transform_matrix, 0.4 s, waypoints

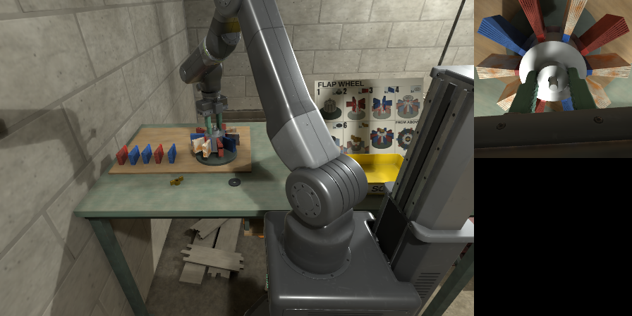R 343 -482 124, 0 0 -100, -75 -66 0, 35. Base. Camera 214 399 558, 4 -84 -54, -100 -3 -3
matrix: 0.657 -0.754 -0.001 0.343 -0.754 -0.657 0.005 -0.482 -0.004 -0.002 -1.000 0.124; gripper: 0.035
base: 0.000 0.000 0.000

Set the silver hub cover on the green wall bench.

matrix: 0.657 -0.754 0.000 0.343 -0.754 -0.657 0.003 -0.480 -0.002 -0.002 -1.000 0.167; gripper: 0.022
